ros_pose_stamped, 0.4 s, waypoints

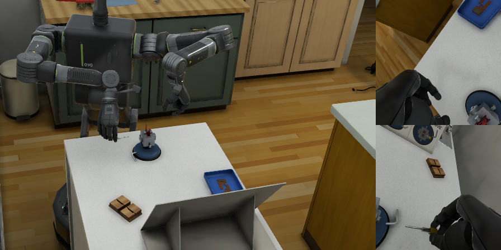R 432 121 94, 0 5 -100, 100 4 0, 2, tips 15 37 124, 22 58 127, 4 50 124, -13 48 122, -27 49 109. L 357 329 185, -6 -49 -87, 21 -86 47, 18, tips 15 -24 124, 15 -70 126, 7 -44 74, -10 -40 66, -21 -39 59. Base. Camera 2086 355 1339, -82 2 -57, -3 100 8
right_pose: {position: {x: 0.4324, y: 0.1214, z: 0.0938}, orientation: {x: -0.691, y: -0.722, z: -0.017, w: 0.019}}
right_gripper: {position: 0.0022}
right_thumb: {thumb_x: 0.0151, thumb_y: 0.0369, thumb_z: 0.1242}
right_index: {index_x: 0.0216, index_y: 0.0581, index_z: 0.1269}
right_middle: {middle_x: 0.0042, middle_y: 0.0500, middle_z: 0.1236}
right_ring: {ring_x: -0.0126, ring_y: 0.0480, ring_z: 0.1219}
right_little: {little_x: -0.0271, little_y: 0.0494, little_z: 0.1091}
left_pose: {position: {x: 0.3574, y: 0.3288, z: 0.1854}, orientation: {x: 0.962, y: 0.095, z: -0.056, w: 0.249}}
left_gripper: {position: 0.0184}
left_thumb: {thumb_x: 0.0147, thumb_y: -0.0235, thumb_z: 0.1243}
left_index: {index_x: 0.0151, index_y: -0.0698, index_z: 0.1256}
left_middle: {middle_x: 0.0065, middle_y: -0.0441, middle_z: 0.0745}
left_ring: {ring_x: -0.0098, ring_y: -0.0398, ring_z: 0.0657}
left_little: {little_x: -0.0215, little_y: -0.0393, little_z: 0.0594}
base: {forward: 0.0000, left: 0.0000, turn_left: 0.000}

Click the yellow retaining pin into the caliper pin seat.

right_pose: {position: {x: 0.4189, y: 0.1681, z: 0.1062}, orientation: {x: -0.705, y: -0.708, z: -0.029, w: 0.027}}
right_gripper: {position: 0.0000}
right_thumb: {thumb_x: 0.0185, thumb_y: 0.0478, thumb_z: 0.1209}
right_index: {index_x: 0.0203, index_y: 0.0456, index_z: 0.1226}
right_middle: {middle_x: 0.0042, middle_y: 0.0498, middle_z: 0.1235}
right_ring: {ring_x: -0.0126, ring_y: 0.0486, ring_z: 0.1219}
left_pose: {position: {x: 0.3575, y: 0.3295, z: 0.1850}, orientation: {x: 0.962, y: 0.095, z: -0.056, w: 0.250}}
left_gripper: {position: 0.0182}
left_thumb: {thumb_x: 0.0149, thumb_y: -0.0234, thumb_z: 0.1243}
left_index: {index_x: 0.0145, index_y: -0.0698, index_z: 0.1256}
left_middle: {middle_x: 0.0065, middle_y: -0.0441, middle_z: 0.0740}
left_ring: {ring_x: -0.0100, ring_y: -0.0397, ring_z: 0.0656}
left_little: {little_x: -0.0213, little_y: -0.0395, little_z: 0.0594}
